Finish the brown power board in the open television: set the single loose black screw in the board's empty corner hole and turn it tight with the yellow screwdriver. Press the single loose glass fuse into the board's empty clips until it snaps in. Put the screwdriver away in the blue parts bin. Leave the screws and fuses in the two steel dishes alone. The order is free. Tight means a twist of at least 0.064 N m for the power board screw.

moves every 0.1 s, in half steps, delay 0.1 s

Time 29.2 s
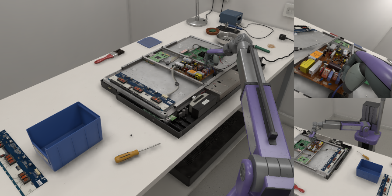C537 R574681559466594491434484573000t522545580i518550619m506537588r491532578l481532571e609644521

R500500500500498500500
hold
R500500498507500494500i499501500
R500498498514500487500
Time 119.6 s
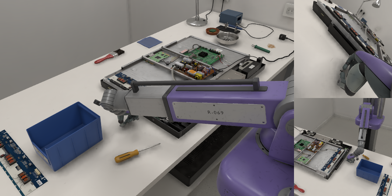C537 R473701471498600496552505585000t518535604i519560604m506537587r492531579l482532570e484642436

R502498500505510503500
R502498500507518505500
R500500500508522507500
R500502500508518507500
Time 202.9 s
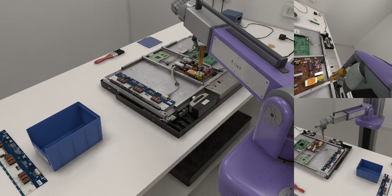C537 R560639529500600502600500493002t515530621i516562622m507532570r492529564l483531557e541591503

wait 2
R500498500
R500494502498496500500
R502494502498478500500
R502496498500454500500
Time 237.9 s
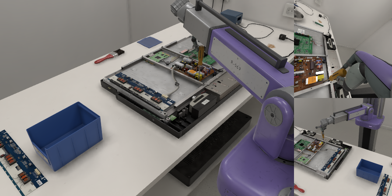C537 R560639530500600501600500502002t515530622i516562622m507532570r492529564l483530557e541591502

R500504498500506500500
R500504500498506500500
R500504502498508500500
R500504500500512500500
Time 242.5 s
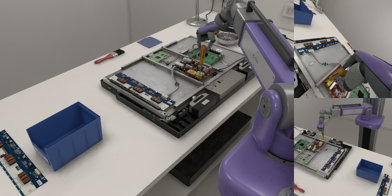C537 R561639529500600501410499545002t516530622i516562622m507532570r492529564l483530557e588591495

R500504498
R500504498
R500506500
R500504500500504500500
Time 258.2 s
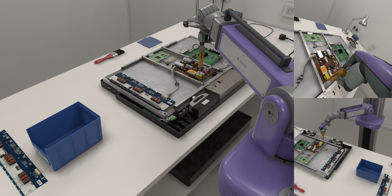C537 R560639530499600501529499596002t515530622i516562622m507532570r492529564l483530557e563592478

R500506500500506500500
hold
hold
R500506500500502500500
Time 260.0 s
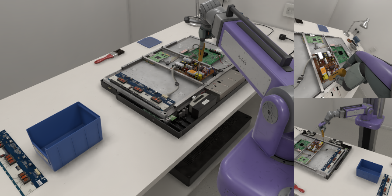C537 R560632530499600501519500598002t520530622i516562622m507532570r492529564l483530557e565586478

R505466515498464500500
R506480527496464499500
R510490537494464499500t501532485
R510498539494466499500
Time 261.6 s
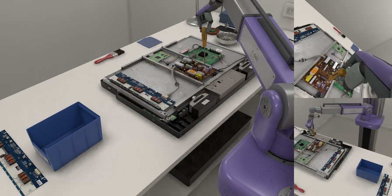C537 R566630559512598487429518568002t516530622i516562622m507532570r492529564l483530557e584579525

R503522505
R502514502
hold
hold
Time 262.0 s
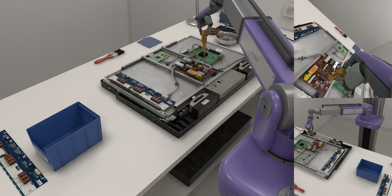C537 R567633560512598487428517568002t516530622i516562622m507532570r492529564l483530557e584582526

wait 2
R502498498500498500500
R501496496
hold
R500496498
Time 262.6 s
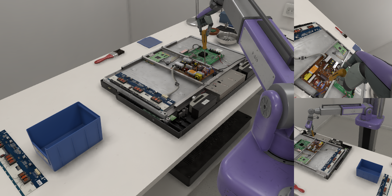C537 R567633560512598487428518567002t516530622i516562622m507532570r492529564l483530557e585582526

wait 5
R500504498
R502512500
R502516500
R502516500
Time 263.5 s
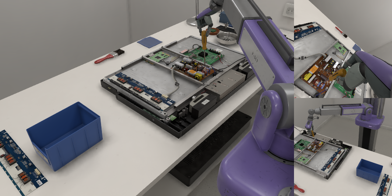C537 R567635560512598487428517567002t516530622i516562622m507532570r492529564l483530557e585584526

R502512498
R502508498t502532485i506468487
hold
hold
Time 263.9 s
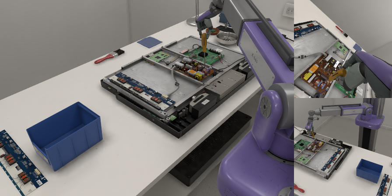C537 R567638560512598487428518567002t516530622i516562622m507532570r492529564l483530557e585586526

hold
hold
hold
hold
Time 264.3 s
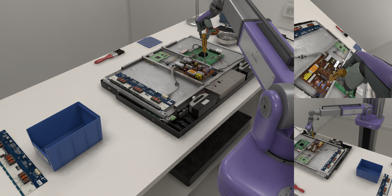C537 R567638560512598487428518567002t514530622i516562622m507532570r492529564l483530557e585586526

R499498496
R497500495
R497502497
R500504498
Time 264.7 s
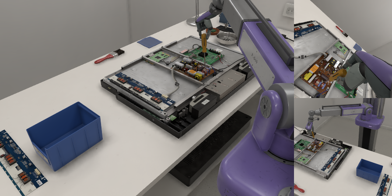C537 R567638560512598487428518567002t514530622i516562622m507532570r492529564l483530557e584587525

R502504498
R502504498
hold
R500500498
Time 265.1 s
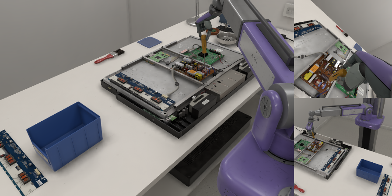C537 R567639560512598487428517567002t514530622i516562622m507532570r492529564l483530557e585588525

hold
hold
R502498498
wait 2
R500498498
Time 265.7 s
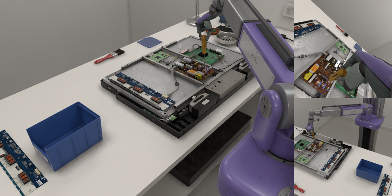C537 R567640560512598487428517567002t514530622i516562622m507532570r492529564l483530557e585588525

Rt506532485
hold
hold
hold
R500498498
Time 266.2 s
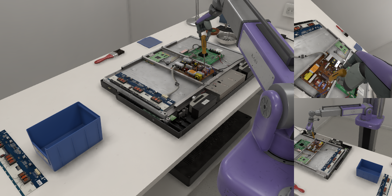C537 R567640560512598487428517567002t515530622i516562622m507532570r492529564l483530557e585588525

R498498498
R498498500
hold
hold
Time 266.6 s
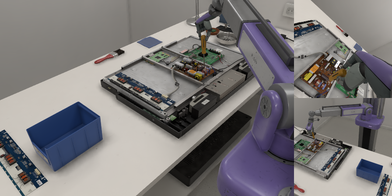C537 R566640560512598487428518567002t515530622i516562622m507532570r492529564l483530557e584588525

R500498498
hold
hold
hold
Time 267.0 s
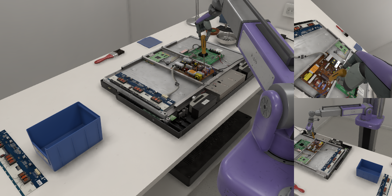C537 R566640560512598487428518567002t515530622i516562622m507532570r492529564l483530557e584588525

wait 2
R500494498
R500492500
R500488500
R500484500
R500488508496500501500
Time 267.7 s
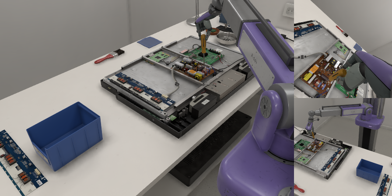C537 R566638560512598487428518567002t515530622i516562622m507532570r492529564l483530557e584586526

R504492518491500504500
R505498525485502505500
R510502527483502508500
R509504525483502508500
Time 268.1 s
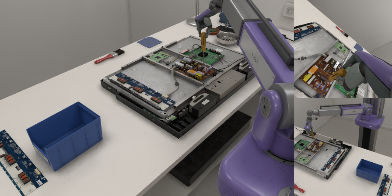C537 R567637564509597479428521566002t515530622i516562622m507532570r492529564l483530557e586586535

R508504521485502507500
R503504516489500504500
R502504510493500504500
hold
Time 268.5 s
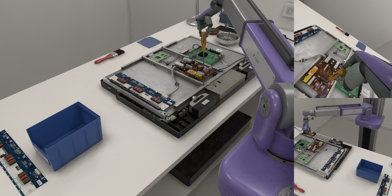C537 R568639568505595470427524564002t515530622i516562622m507532570r492529564l483530557e589587544

R500500500498500500500
hold
hold
hold
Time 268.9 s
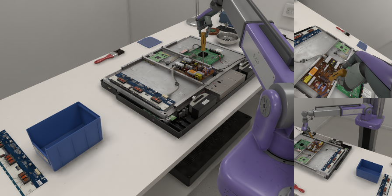C537 R568639569504595468427525564002t515530622i516562622m507532570r492529564l483530557e589588544

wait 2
R501498496
R501500494
R501502494
R501502494t505532484i506469487
hold
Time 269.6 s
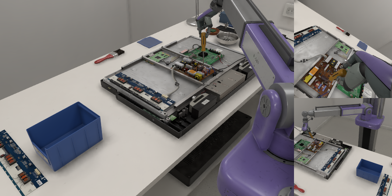C537 R568640568504595468427525564002t515530622i516562622m507532570r492529564l483530557e589588543

R499502496
R499502496
R501502496
R501502496
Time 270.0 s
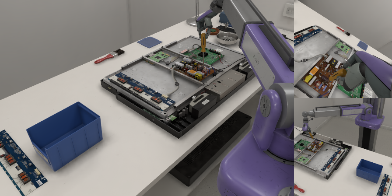C537 R568640567504595468427525564002t515530622i516563622m507532570r492529564l483530557e589589543

hold
hold
hold
hold
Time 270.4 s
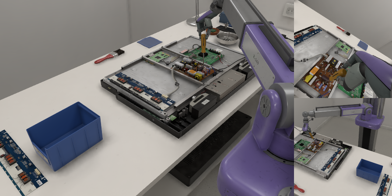C537 R568641567504595468427525564002t515530622i516563622m507532570r492529564l483530557e589589543

hold
hold
R502498500
hold
R502498500
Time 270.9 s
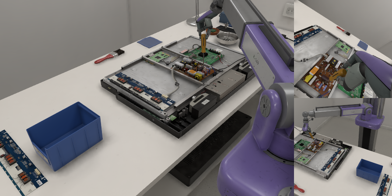C537 R568641567504595468427525564002t515530622i516563622m507532570r492529564l483530557e589589543

R502496500
R502496500
R502498500
hold
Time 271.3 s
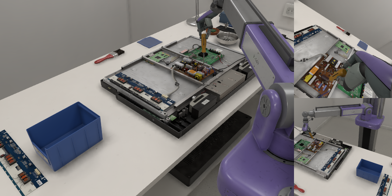C537 R568641568504595468427525564002t515530622i516563622m507532570r492529564l483530557e590589543

hold
hold
hold
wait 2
R500496500
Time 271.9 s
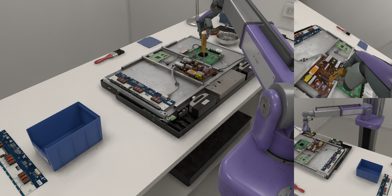C537 R568641568504595468427525564002t515530622i516563622m507532570r492529564l483530557e590589543

hold
R500498500
R500498500
hold
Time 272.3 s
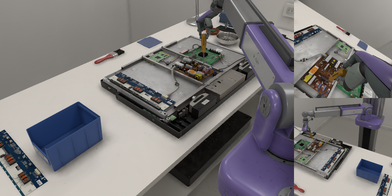C537 R568641568504595468427525564002t515530622i516563622m507532570r492529564l483530557e590589544

R500496500
hold
hold
R500498498
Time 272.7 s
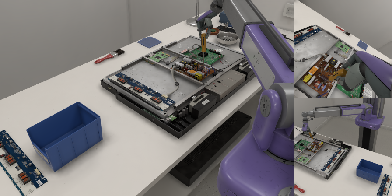C537 R568641568504595468427525564002t515530622i516563622m507532570r492529564l483530557e589589544

hold
hold
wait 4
R502498500
R502498502
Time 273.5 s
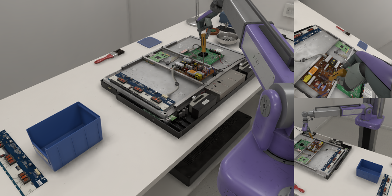C537 R568641569504595468427525564002t515530622i516563622m507532570r492529564l483530557e590589544

hold
R502496500
hold
hold
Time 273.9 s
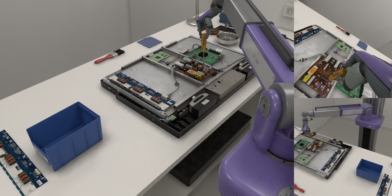C537 R569641569504595468427525564002t515530622i516563622m507532570r492529564l483530557e590589545

hold
hold
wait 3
R500496498
R500494498
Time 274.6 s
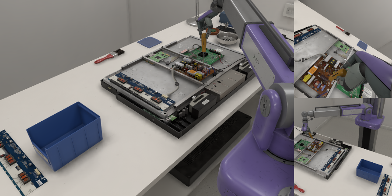C537 R569641569504595468427525564002t515530622i516563622m507532570r492529564l483530557e590589545

R500492498
R500492498
R500492498
R496492491505500497500
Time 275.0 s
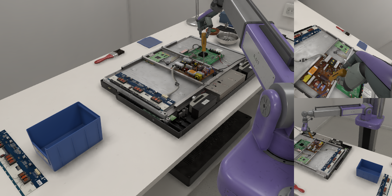C537 R569640569504595468427525564002t515530622i516563622m507532570r492529564l483530557e590588545

R490492484509500494500
R480490474514498489500
R475492469517498486500
R469494462521496483500
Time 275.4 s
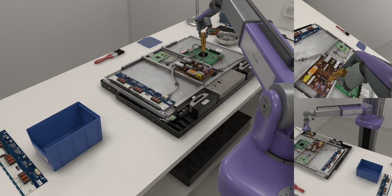C537 R566639566510596476428524565002t515530622i516563622m507532570r492529564l483530557e583586536

R472494463521496483500
R472496463521496483500
R474500463521498483500
R476502464519498486500
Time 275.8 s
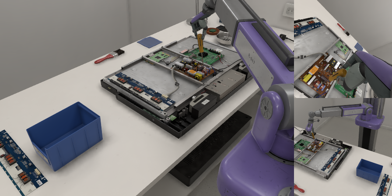C537 R560638558524597493430522567002t516530622i516563622m507532570r492529564l483530557e573586520

R479504470516498488500
R488502480510498492500
R491500488507498494500
hold
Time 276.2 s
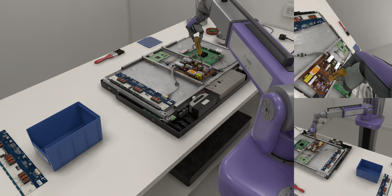C537 R557639554530595502430521568002t516530622i516563622m507532570r492529564l483530557e568587512

R501500496
hold
hold
hold
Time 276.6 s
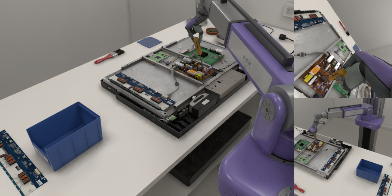C537 R557639553531595502430521568002t516530622i516563622m507532570r492529564l483530557e568588511

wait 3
R500500498
R500502498
R500504500
R502502500
R502502498
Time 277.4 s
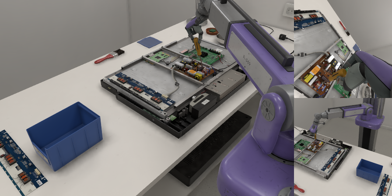C537 R557640554531595502430521568002t516530622i516563622m507532570r492529564l483530557e568589511

R502500498
R502500502
hold
R504498501
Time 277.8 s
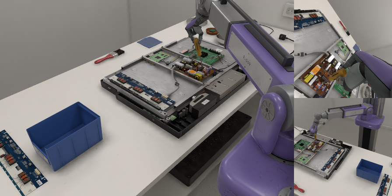C537 R557641554531595502430521568002t516530622i516563622m507532570r492529564l483530557e568589512

R504496501
hold
hold
hold
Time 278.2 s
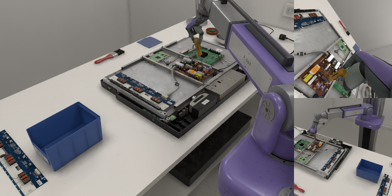C537 R557641554531595502430521568002t516530622i516563622m507532570r492529564l483530557e568589512

hold
hold
hold
hold
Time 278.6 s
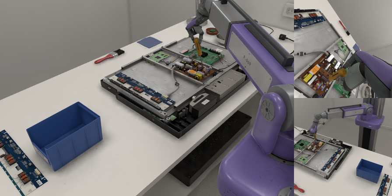C537 R557641554531595502430521568002t516530622i516563622m507532570r492529564l483530557e568589512

hold
R502498500
R502496502
R502496502
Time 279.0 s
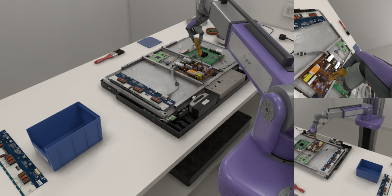C537 R558640555531595502430521568002t516530622i516563622m507532570r492529564l483530557e568589512

R502496502t504532485
R502498502
R502498502
R502498502
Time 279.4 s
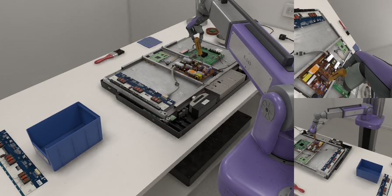C537 R558640555531595502430521568002t516530622i516563622m507532570r492529564l483530557e569589513

R503498503
hold
R502498500
hold
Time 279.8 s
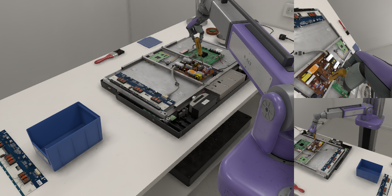C537 R558640556531595502430521568002t516530622i516563622m507532570r492529564l483530557e569589514

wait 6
R500496498
R509494494503500505500
R518492488506498511500
R523490485507498515500
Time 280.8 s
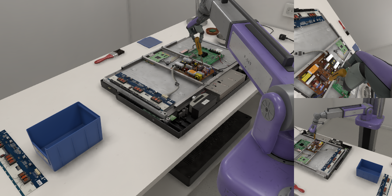C537 R560640555527596505429517568002t516530622i516563622m507532570r492529564l483530557e572589511

R523492485507498515500
R523494491505500513500
R514496497502500508500
hold
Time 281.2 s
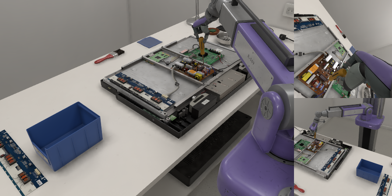C537 R564639553519598508427508568002t516530622i516563622m507532570r492529564l483530557e580589508

R500498498
hold
hold
hold
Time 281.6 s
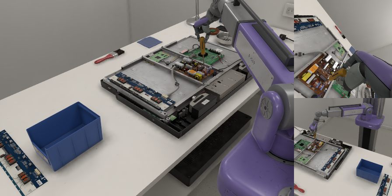C537 R564639553518598508427508568002t516530622i516563622m507532570r492529564l483530557e580589508

hold
hold
R502498500
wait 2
R502500498
R502500500
hold
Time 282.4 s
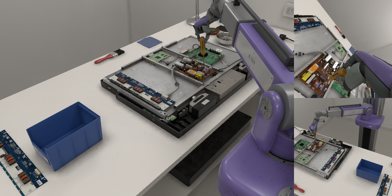C537 R564639553518598508427508568002t516530622i516563622m507532570r492529564l483530557e580590508

hold
R500500500
hold
hold
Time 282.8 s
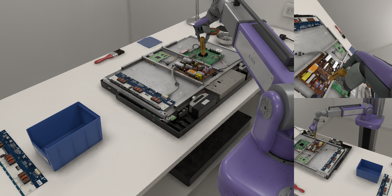C537 R564639554518598508427508568002t516530622i516563622m507532570r492529564l483530557e580590508

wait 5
R499496496
R499492496
R499490496
R509488502497502505500
